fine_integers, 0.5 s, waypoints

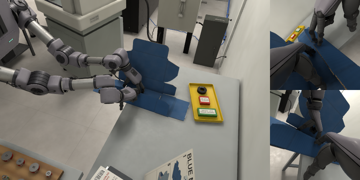R 703 34 847, 10 20 -98, 47 86 22, 96, tips 15 -12 123, 26 102 125, 5 109 125, -11 40 66, -27 38 59. L 700 148 822, -8 3 -100, -96 27 8, 96, tips 15 12 123, 26 -106 124, 5 -103 126, -11 -40 66, -27 -38 60. Base. Camera 897 -696 1695, -15 69 -71, 98 22 1
70262,3388,84709,7602,29765,3358,9600,1499,-1194,12289,2559,10224,12545,500,10883,12502,-1128,3978,6590,-2712,3797,5947,69952,14812,82231,18666,-24730,-1137,9600,1507,1205,12307,2596,-10579,12426,500,-10314,12579,-1127,-3982,6630,-2705,-3766,5986,0,0,0

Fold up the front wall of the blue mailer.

70011,3971,82060,7632,29772,3254,9600,1509,-1188,12292,2662,11155,12135,500,10671,12491,-1118,3979,6582,-2713,3767,6018,68766,14830,80776,18342,-24413,-1712,8685,1578,1209,12331,2611,-10619,12474,500,-9251,12779,-1115,-3914,6658,-2704,-3754,5999,23,55,1
